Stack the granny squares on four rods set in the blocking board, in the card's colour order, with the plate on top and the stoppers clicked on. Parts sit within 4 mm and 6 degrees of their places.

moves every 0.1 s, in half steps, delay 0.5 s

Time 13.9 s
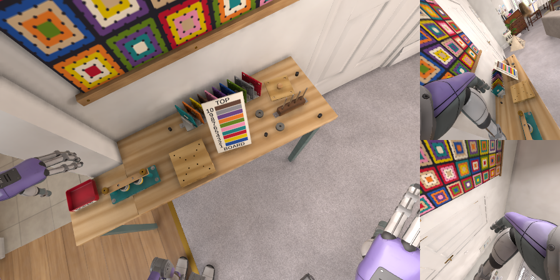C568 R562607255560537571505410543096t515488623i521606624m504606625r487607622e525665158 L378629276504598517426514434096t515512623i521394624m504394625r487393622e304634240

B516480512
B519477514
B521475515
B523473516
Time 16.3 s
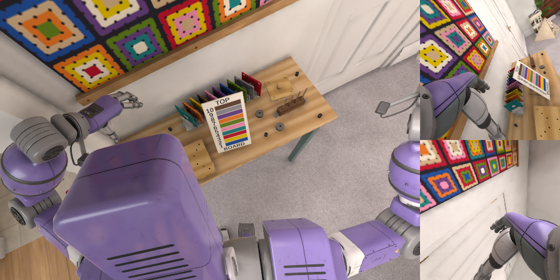C568 R603607354535537586492410542096t515488623i521606624m504606625r487607622e598665253 L421629318498598517450514415096t515512623i521394624m504394625r487393622e363634262

B518478513
B515481512
B513484510
B511487508
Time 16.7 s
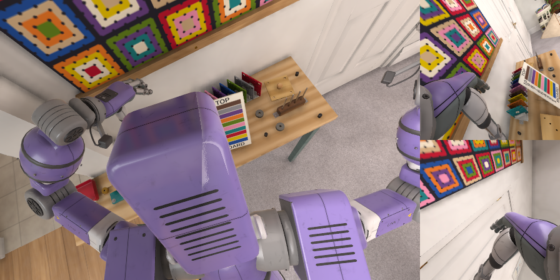C568 R607607373530537588489410542096t515488623i521606624m504606625r487607622e608665271 L427629326497598517455514412096t515512623i521394624m504394625r487393622e372634267

B509490506
B506493504
hold
hold
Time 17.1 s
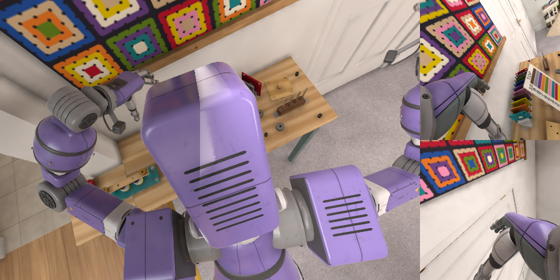C568 R609607387526537589488410541096t515488623i521606624m504606625r487607622e613665283 L432629333497598517459514410096t515512623i521394624m504394625r487393622e378634271

hold
hold
hold
hold
